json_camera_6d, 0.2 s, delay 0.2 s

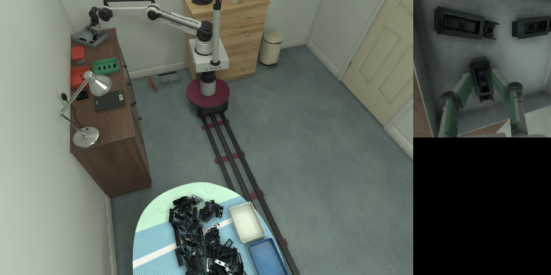R -1028 -935 2307, -33 47 82, -90 -41 -12, 30. Base. Camera 2151, 0 -59 -81
{"arm": {"position": [-1.028, -0.935, 2.307], "rotation": [-0.280, 0.778, -0.563, -0.902, -0.413, -0.122], "gripper": 0.030}, "base": [0.000, 0.000, 0.000]}

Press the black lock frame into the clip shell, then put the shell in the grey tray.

{"arm": {"position": [-1.028, -0.932, 2.312], "rotation": [-0.280, 0.778, -0.563, -0.903, -0.413, -0.122], "gripper": 0.049}, "base": [0.000, 0.000, 0.000]}
